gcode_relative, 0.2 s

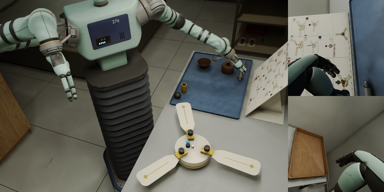R 469 -239 1411, 0 0 -100, 100 0 0, 81, tips 13 -10 103, 18 89 104, 3 90 105. L 148 710 907, -9 51 -85, -99 -14 2, 39, tips 13 -14 104, 17 -65 105, 4 -66 105. Base. Camera 1168 -222 1938, -71 22 -67, 38 92 -10

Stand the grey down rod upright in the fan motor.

T2 G91 G1 X-24.9 Y30.7 Z-7.7 A1.5 B-0.2 C11.6 S39.5
